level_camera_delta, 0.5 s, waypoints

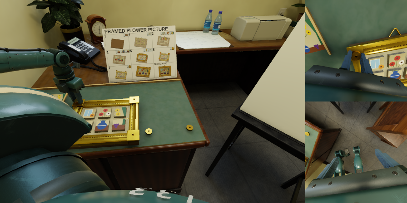R 355 226 79, 0 100 0, 80 0 -61, 110. L -349 457 500, 0 100 0, 93 0 -36, 25. Base. Head 37 43. Camera 1274, 0 68 73, 100 0 0

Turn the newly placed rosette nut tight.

R500500500 L502499500500628499475 B500500500 E499500
